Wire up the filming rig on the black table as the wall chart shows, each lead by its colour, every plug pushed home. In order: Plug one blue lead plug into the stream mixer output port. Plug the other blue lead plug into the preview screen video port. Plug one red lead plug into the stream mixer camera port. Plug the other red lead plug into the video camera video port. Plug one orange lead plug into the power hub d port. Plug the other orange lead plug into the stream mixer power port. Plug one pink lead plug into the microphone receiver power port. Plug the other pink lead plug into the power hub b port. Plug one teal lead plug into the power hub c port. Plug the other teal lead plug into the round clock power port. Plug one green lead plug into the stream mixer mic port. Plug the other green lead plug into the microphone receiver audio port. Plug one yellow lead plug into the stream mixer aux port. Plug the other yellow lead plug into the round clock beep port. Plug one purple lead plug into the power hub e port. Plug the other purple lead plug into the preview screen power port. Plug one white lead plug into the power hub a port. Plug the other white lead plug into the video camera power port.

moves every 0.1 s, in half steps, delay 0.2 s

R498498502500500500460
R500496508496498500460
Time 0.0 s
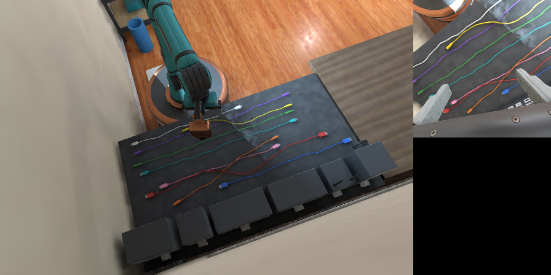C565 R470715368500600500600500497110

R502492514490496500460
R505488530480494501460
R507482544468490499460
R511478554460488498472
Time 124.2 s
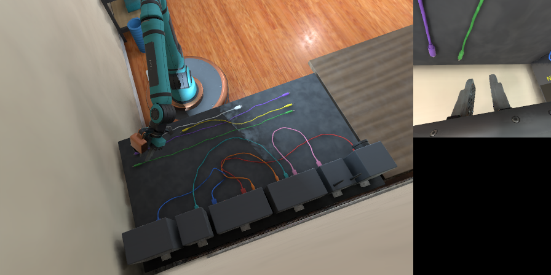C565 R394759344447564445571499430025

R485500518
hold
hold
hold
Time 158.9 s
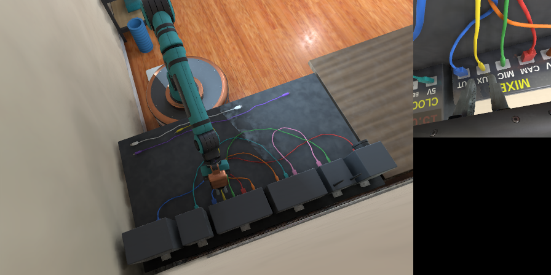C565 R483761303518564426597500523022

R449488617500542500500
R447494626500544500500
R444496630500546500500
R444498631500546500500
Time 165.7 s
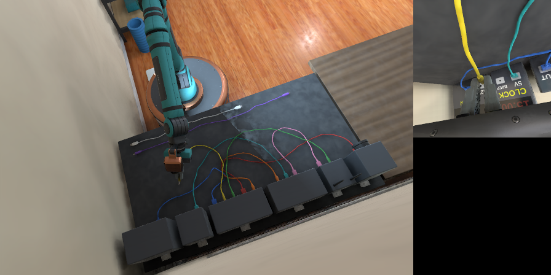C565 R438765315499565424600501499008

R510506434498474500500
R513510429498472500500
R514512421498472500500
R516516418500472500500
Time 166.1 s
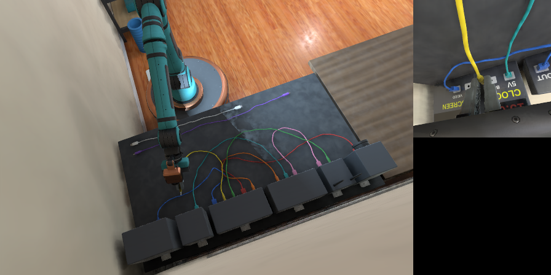C565 R440766304511565424599500515008

R515514428500476500500
R514510446498482500500
R508504471498490499500
R504500489
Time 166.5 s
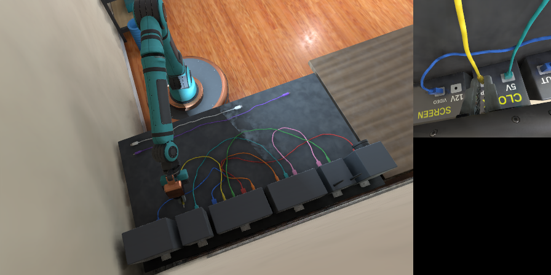C565 R442769290522565427596500529008

hold
hold
hold
R500498500
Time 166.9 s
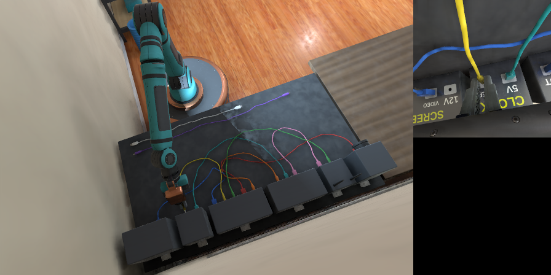C565 R443770288524564427595500532008

R501500498
R502504494
R503504491
R504502489
R504498489
R504498489
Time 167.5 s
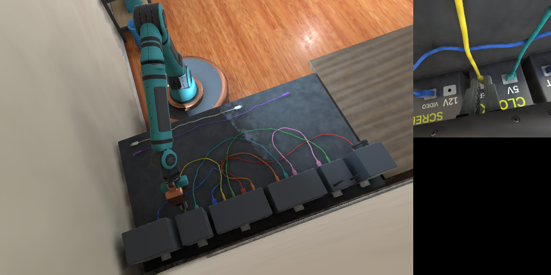C565 R443770286524564427595500532008

R504498489
R504498489
R504496489
R505496487
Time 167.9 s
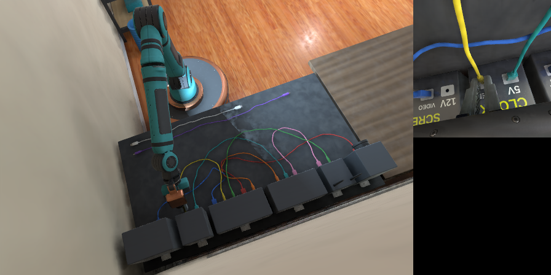C565 R444771284524564428595500532009

R505496487
R505496485
R505496485
R506496483
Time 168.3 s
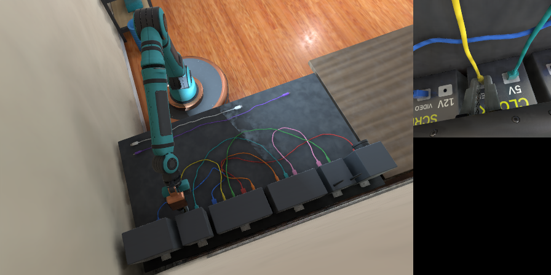C565 R444770283524565428595500532009

R506496483
hold
R502498494
R501498498
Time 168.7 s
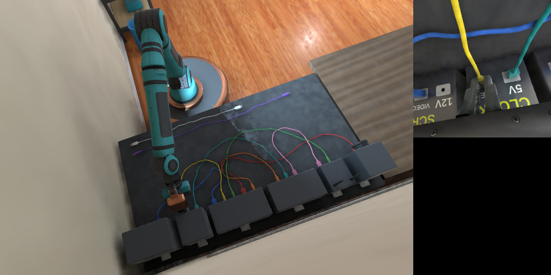C565 R445770281524565428595500532009

R500498500
hold
hold
R499496502500500500500
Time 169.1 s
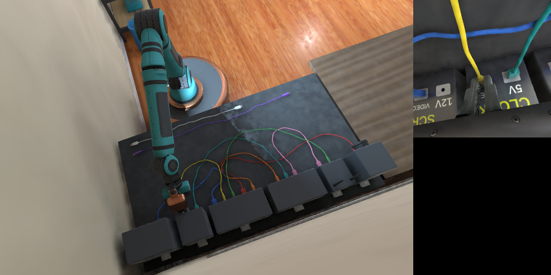C565 R445770281524565428595500532009

hold
hold
hold
R499496502500500500515
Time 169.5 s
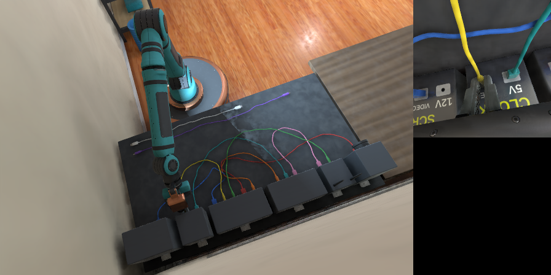C565 R445770281524565428595500532009

hold
hold
hold
hold
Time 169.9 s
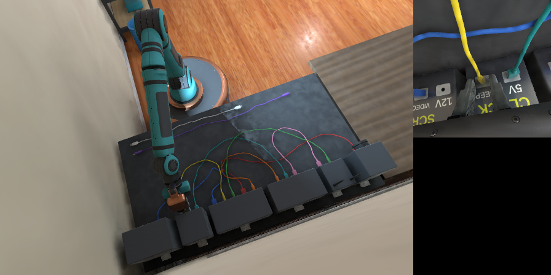C565 R445770281524565428595500532024

R497482509498500499500
R494464519
R504446533498496499500
R519440544500490500500
R546448562500480500500
R569460585500472500500
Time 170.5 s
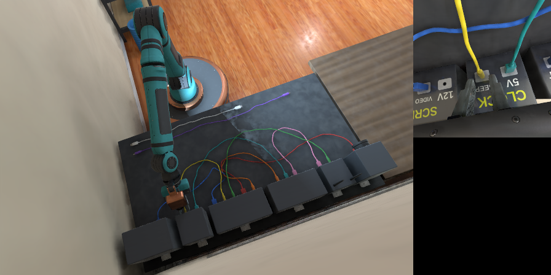C565 R445765285525564428594500533024

R586474603500466500500
R595484612500462500500
R596494613501460498500
R596498614501460498500
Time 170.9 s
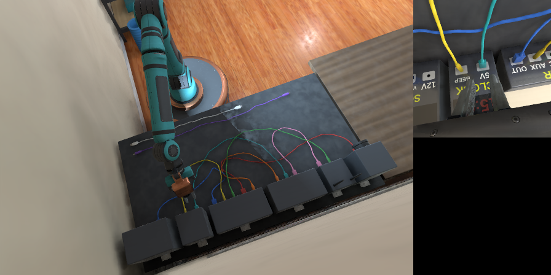C565 R456759298536564432588501547024

R595498614501460498500
R596498617500460500500
R596496617500460500500
R594498616501460499500
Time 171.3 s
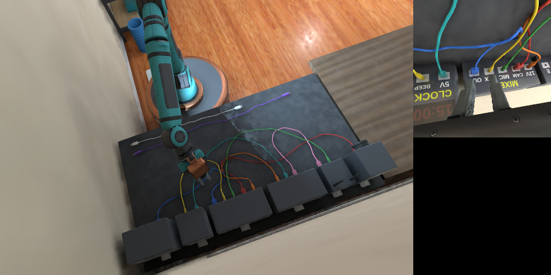C565 R472759317550564442576500565024

R595498617501460499500
R594498617502460499500
R594498617502460499500
R594498617502460499500
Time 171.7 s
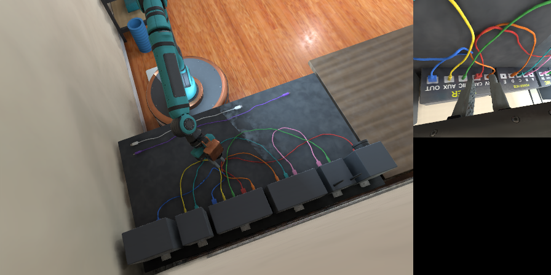C565 R488759335561564454560501580024

R592498619502460499500
R592498619502460499500
R591496618500460500500
R591498618502460499500
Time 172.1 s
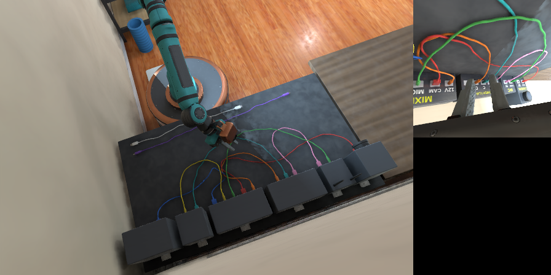C565 R503759355570565469540500591024

R592498619499460498500
R590498618501460498500
R590496619502460498500
R589496619502460500500
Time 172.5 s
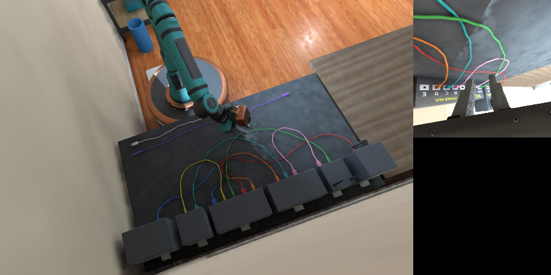C565 R518759374575565485519501598024

R590498619502460500500
R589498619500460500500
R588498618500460498500
R587498617500460498500
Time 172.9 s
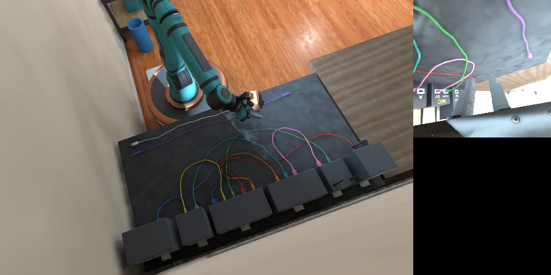C565 R533759393576565502497500600024

R582500612502462498500
R574500602502466500500
R556500578502474500500
R538498556501482498500
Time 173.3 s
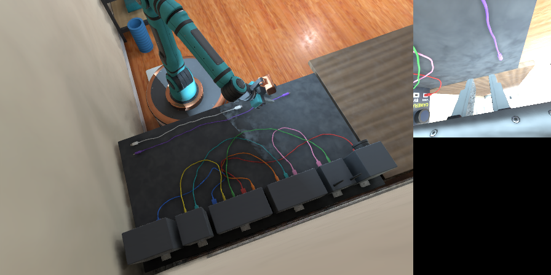C565 R549759414574565520473500596024

R521498532501490498500
R509496516501494498500
hold
R499498502
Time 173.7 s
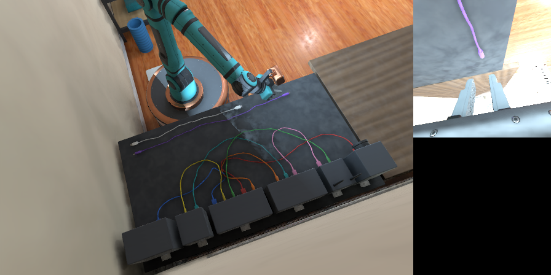C565 R554759421572565526466500594024

hold
hold
R518512509
R537532516
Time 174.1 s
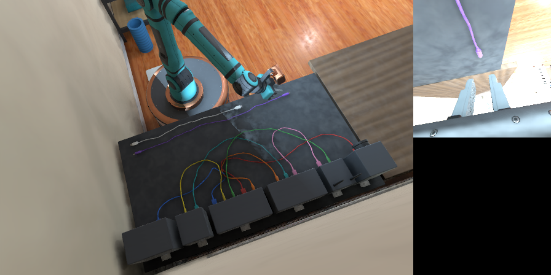C565 R554759421572564527465500594024

R556560523
R561578525500498500500
R548580520
R531572514
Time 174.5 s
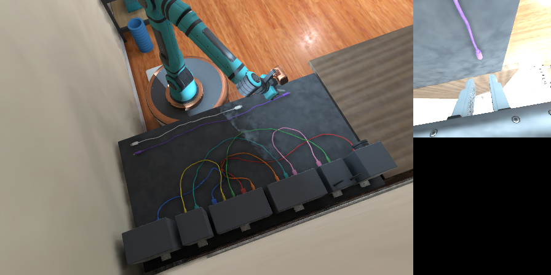C565 R561765423572564527465500594024

R514552508
R505534504
R499518504
hold
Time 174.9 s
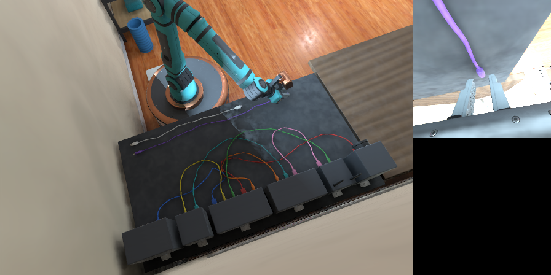C565 R566777425572564527464500593024

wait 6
R497496501
hold
hold
R499496502500500500476
hold
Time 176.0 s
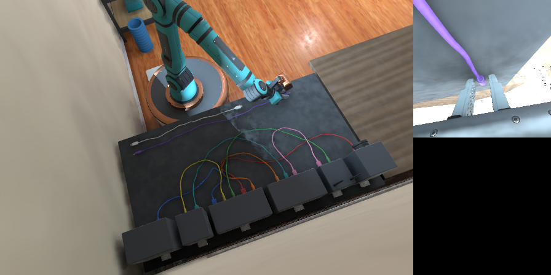C565 R566779425572564527464500593024

hold
hold
R497490501
R497476501
R497454492500504500500
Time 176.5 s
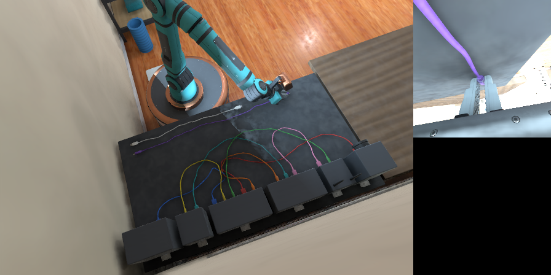C565 R566779425571564527464500593010

R493432478500510500500
R485426454500520500500
R478434426498532499500
R471456404498542499500
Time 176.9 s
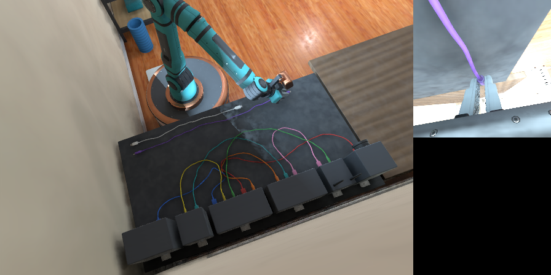C565 R565770422573564524469499595010

R468476393498548499500
R466488390498550500500
R463494392498550500500
R462498391498550500500
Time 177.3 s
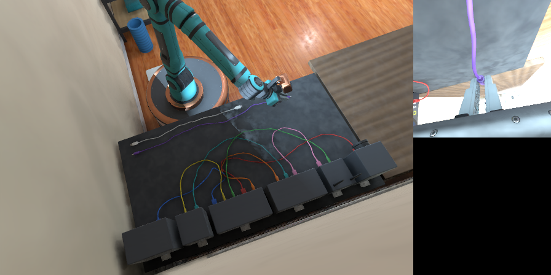C565 R561765408576564509489499599010

R460498392498550500500
R461498392500550500500
R461498394498550500500
R460498394498550500500
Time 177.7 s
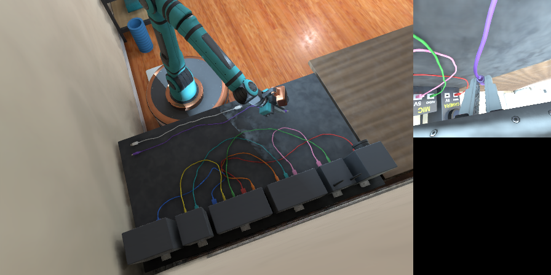C565 R555764390576564487517500599010

R458498395498550501500
R458498396498550501500
R459498396498550501500
R458498398498550501500
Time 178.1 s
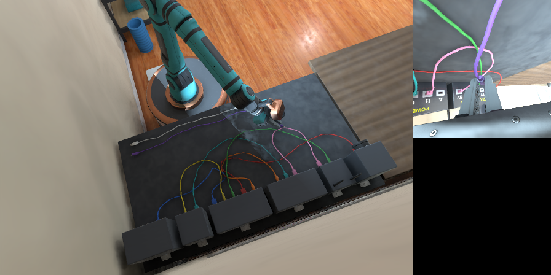C565 R549764372569564467544499590010

R459498400498548501500
R460496408497546500500
R463496411497542500500
R464498416499540499500
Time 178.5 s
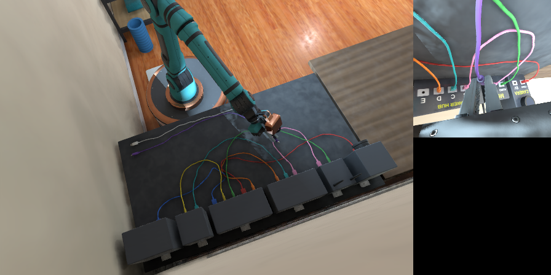C565 R543765355557565450567500575010

R466500411500540500500
R466506404499542502500
R468510396499542502500
R470518389497542501500
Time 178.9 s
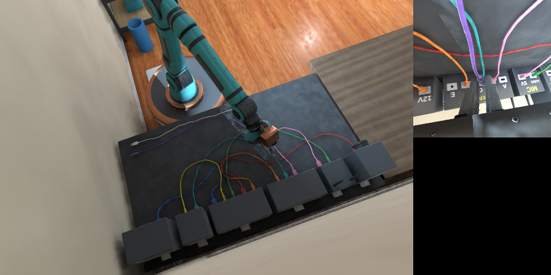C565 R537765341544565438582499558011

R476520394497536501500
R483520413497528501500
R489512441498518499500
R493506469498510499500
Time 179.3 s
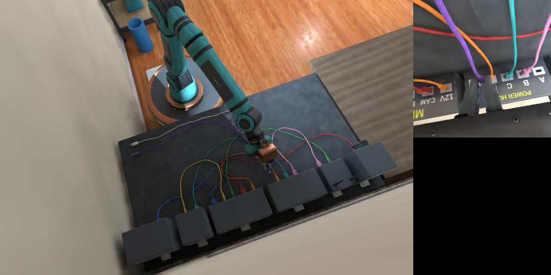C565 R532769321528565429593500537011

hold
hold
hold
hold
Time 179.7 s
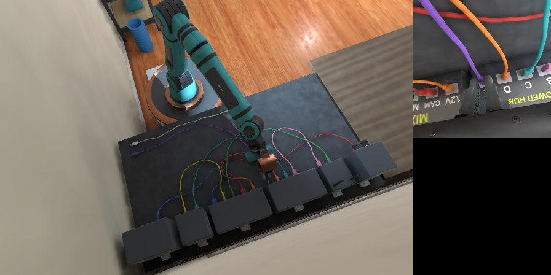C565 R532770317525564427595500532011

R501498498
R504500495
R505500491
R506500489
R504498489
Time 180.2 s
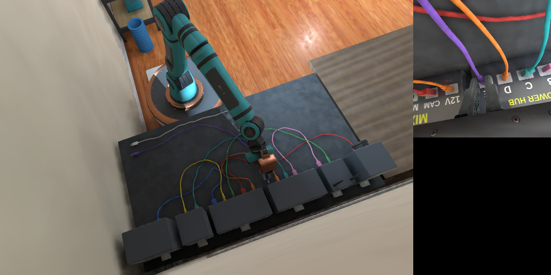C565 R532770316525564427595500532011

R502496488
R502496488
R502498488
R504498489
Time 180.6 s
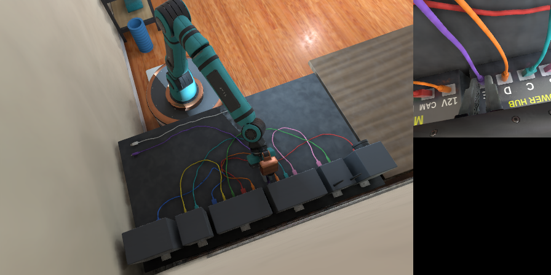C565 R533770314525564427595500532011

R505498487
R505498485500500500500
R506498481
hold
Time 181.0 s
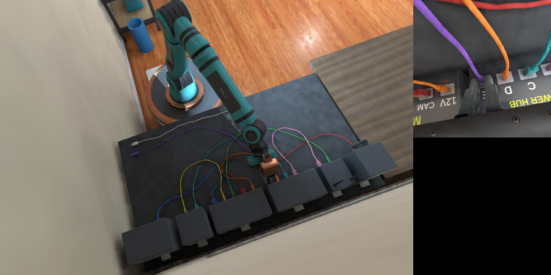C565 R533770313525565428595500532011

hold
R502496494
R501496498
R500496500
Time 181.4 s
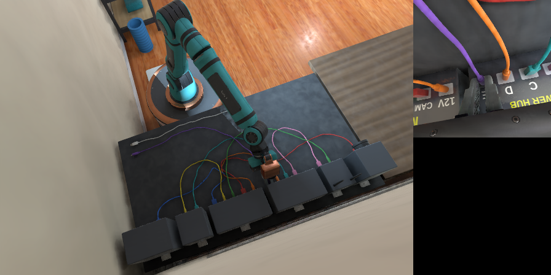C565 R534770312524566428595500532011

hold
hold
R499496502500500500500
hold
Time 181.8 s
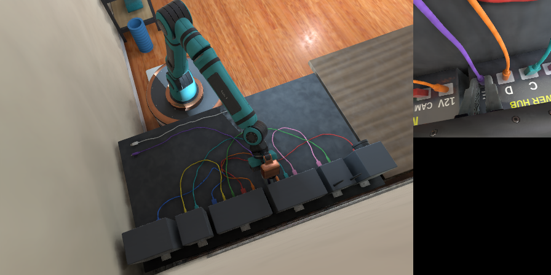C565 R534770312524565428595500532011

hold
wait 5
R499496502500500500513
hold
R497496503
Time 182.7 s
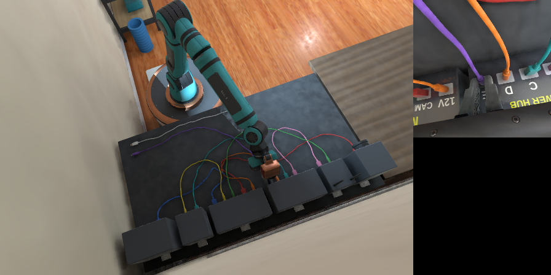C565 R534770312524565428595500532012

R495482509498500499500
R491464520496500499500
R479446525496504499500
R459440526498510499500
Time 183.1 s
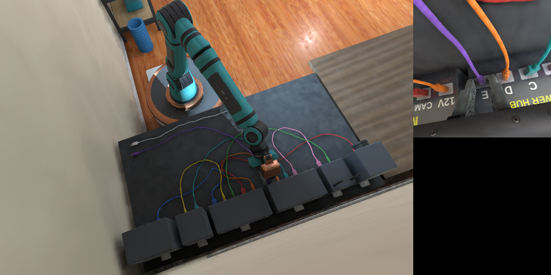C565 R534769313524565428595500532024

R426446526500522500500
R391456532500532500500
R366472539500542500500
R352484543500546500500
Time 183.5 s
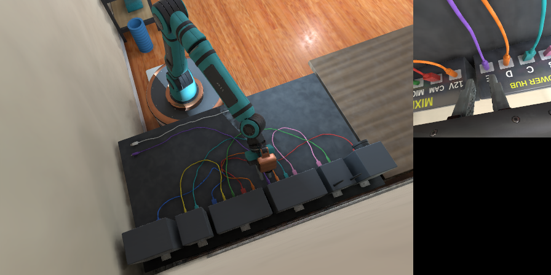C565 R526761316519564426597500525024

R350492545500548500500
R349496544500548500500
R348498546500548500500
R347498547500548502500
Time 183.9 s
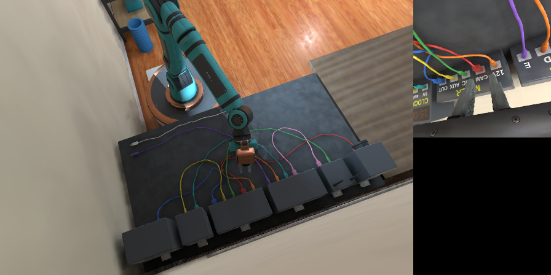C565 R499758324498564423600499497024

R348498547500548502500
R348498549500548502500
R347498550500548502500
R348498550501548502500
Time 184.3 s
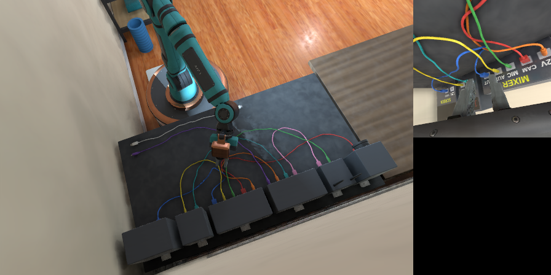C565 R478758330480564426597499474024

R348498551501548502500
R350498551501548502500
R350498551501548502500
R351498552501548502500
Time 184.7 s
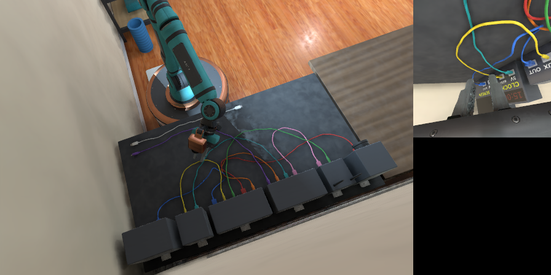C565 R450758339459564435585500447024

R350498552501548502500
R351498552500548500500
R352498553500548500500
R354500553500548503500
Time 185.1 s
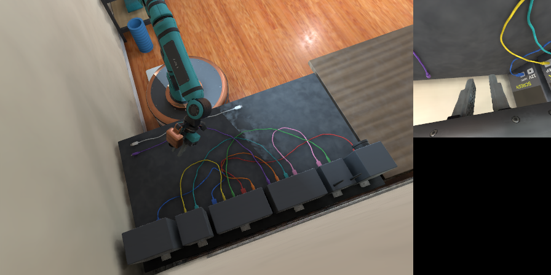C565 R428758346445565447570500428024

R362500551500546503500
R375500547501542503500
R400500538502532501500
R429498528502524501500
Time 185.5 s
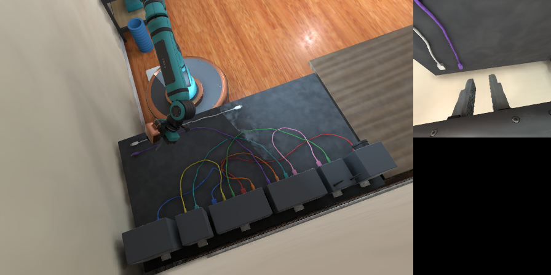C565 R405759355433564462549500413024

R458498518
R481498509
hold
hold
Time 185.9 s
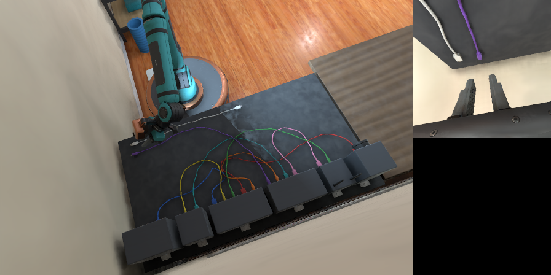C565 R393759359429565472537500407024

hold
hold
R478514491498502499500
R454534482
R430562470500504500500
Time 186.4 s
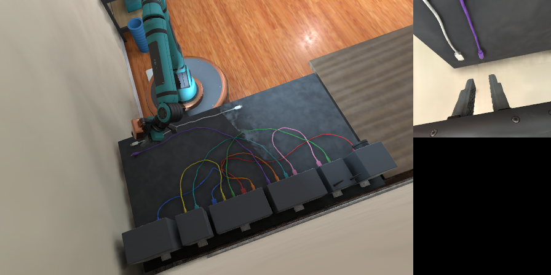C565 R392759359429564472537500407024

R422580468500504500500
R437582474499504502500
R457574484499504502500
R481552495
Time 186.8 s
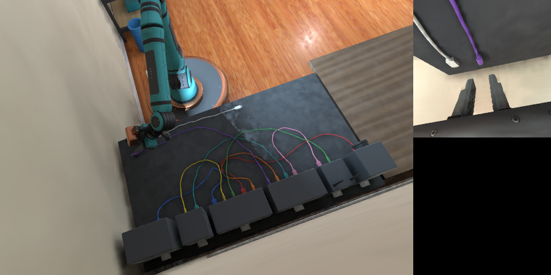C565 R380772353428564474534500406024

R494536500
R499518502
hold
hold
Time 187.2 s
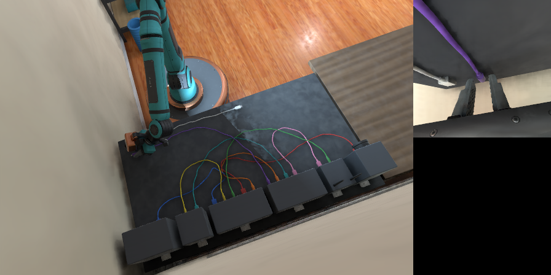C565 R378779353427564475533500406024

hold
R499498502500500500476
hold
hold
